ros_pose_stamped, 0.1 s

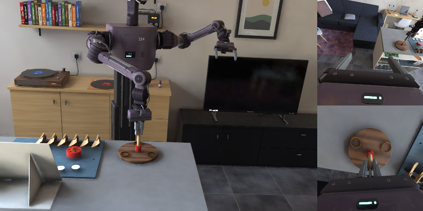R 594 -105 124, 0 0 -100, -3 -100 0, 15. L 274 552 420, 79 -30 -53, -32 -95 5, 110. Base. Camera 2029 -566 855, -87 34 -36, 34 94 5
right_pose: {position: {x: 0.5936, y: -0.1045, z: 0.1239}, orientation: {x: 1.000, y: -0.017, z: -0.001, w: 0.001}}
right_gripper: {position: 0.0149}
left_pose: {position: {x: 0.2742, y: 0.5515, z: 0.4204}, orientation: {x: 0.865, y: -0.130, z: 0.474, w: 0.103}}
left_gripper: {position: 0.1100}
base: {forward: 0.0000, left: 0.0000, turn_left: 0.000}

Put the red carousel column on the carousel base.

right_pose: {position: {x: 0.5927, y: -0.1038, z: 0.1223}, orientation: {x: 0.971, y: -0.240, z: -0.001, w: 0.001}}
right_gripper: {position: 0.0000}
left_pose: {position: {x: 0.2742, y: 0.5516, z: 0.4201}, orientation: {x: 0.865, y: -0.130, z: 0.474, w: 0.102}}
base: {forward: 0.0000, left: 0.0001, turn_left: 0.000}
